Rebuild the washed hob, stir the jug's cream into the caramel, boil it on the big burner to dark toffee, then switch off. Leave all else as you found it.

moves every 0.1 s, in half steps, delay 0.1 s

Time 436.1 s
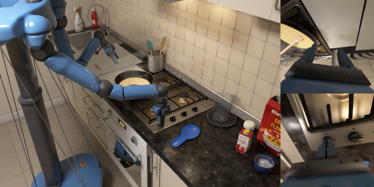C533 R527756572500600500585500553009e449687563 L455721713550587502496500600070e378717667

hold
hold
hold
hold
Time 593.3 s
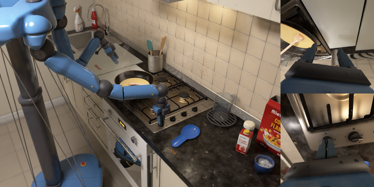C533 R527756572500600500585500553009e448687563 L455721713550587502496500600070e378717667

hold
hold
hold
hold
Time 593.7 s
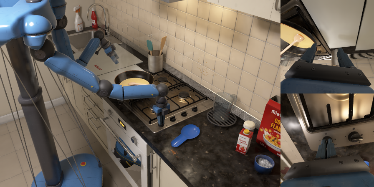C533 R527756572500600500585500553009e448687563 L455721713550587502496500600070e378717667

hold
hold
hold
hold
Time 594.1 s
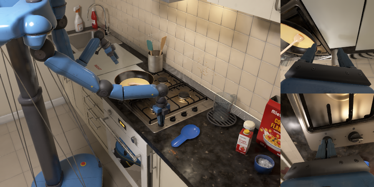C533 R527756572500600500585500553009e448687563 L455721713550587502496500600070e378717667

hold
hold
hold
hold
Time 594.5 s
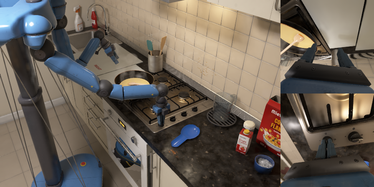C533 R527756572500600500585500553009e448687563 L455721713550587502496500600070e378717667

hold
hold
hold
hold
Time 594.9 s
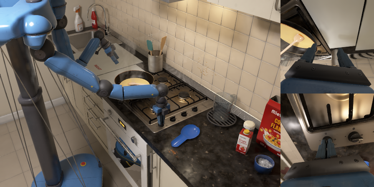C533 R527756572500600500585500553009e448687563 L455721713550587502496500600070e378717667

hold
hold
hold
hold
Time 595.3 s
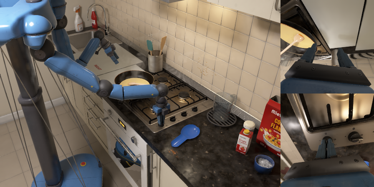C533 R527756572500600500585500553009e448687563 L455721713550587502496500600070e378717667

hold
hold
hold
hold
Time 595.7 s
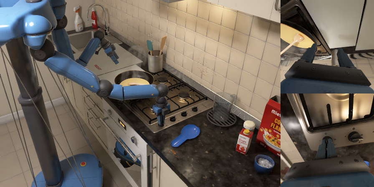C533 R527756572500600500585500553009e448687563 L455721713550587502496500600070e378717667

hold
hold
hold
hold
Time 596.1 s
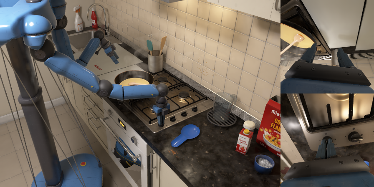C533 R527756572500600500585500553009e448687563 L455721713550587502496500600070e378717667

hold
hold
hold
hold
